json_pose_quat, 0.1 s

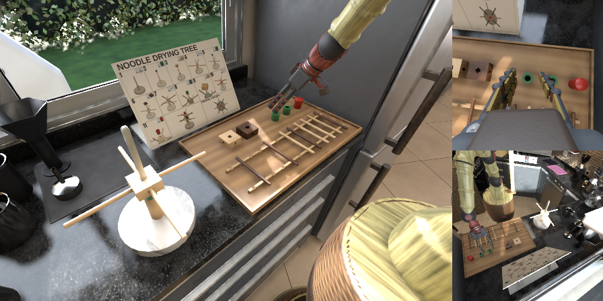R 627 -208 84, 49 11 -87, 22 -98 -1, 54. Camera 115 404 536, 61 -43 -67, -58 -81 -1
{"arm": {"position": [0.627, -0.208, 0.084], "rotation": [0.031, -0.960, -0.106, -0.257], "gripper": 0.054}}

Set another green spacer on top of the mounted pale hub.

{"arm": {"position": [0.628, -0.208, 0.080], "rotation": [0.032, -0.960, -0.109, -0.257]}}
